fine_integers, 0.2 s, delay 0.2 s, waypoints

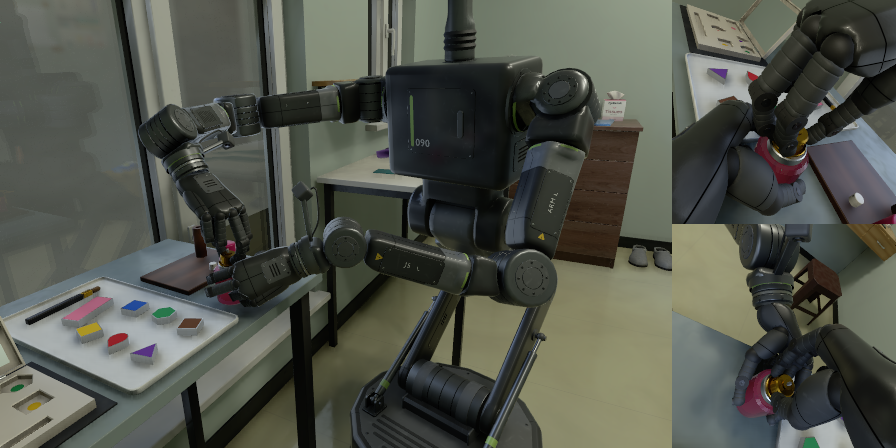R 550 -121 87, -2 -1 -100, -8 100 -1, 16, tips 12 34 123, 25 62 124, 8 69 125, -10 40 64, -21 39 57. L 555 -134 34, 9 -89 -46, -99 -10 0, 35, tips 16 -20 124, 24 -68 125, 7 -72 125, -11 -43 56, -22 -42 51. Base. Camera 932 493 369, -69 -65 -32, -68 73 -2
55019,-12107,8705,1277,-31234,114,1634,1246,3395,12307,2466,6199,12440,756,6859,12517,-953,4014,6353,-2090,3897,5734,55537,-13364,3432,16402,-14840,10046,3526,1626,-1984,12390,2361,-6789,12473,700,-7231,12514,-1062,-4329,5575,-2206,-4176,5075,0,0,0

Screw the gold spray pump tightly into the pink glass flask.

55158,-12227,8638,-9316,-29937,134,0,2130,6592,10719,2164,4978,11980,550,4740,11585,-948,3998,5934,-2001,3898,5467,55459,-13467,3367,16447,-14790,10030,2227,1316,-4077,11892,2355,-6153,12344,608,-5880,12057,-981,-4173,5651,-2117,-4070,5197,9,31,3
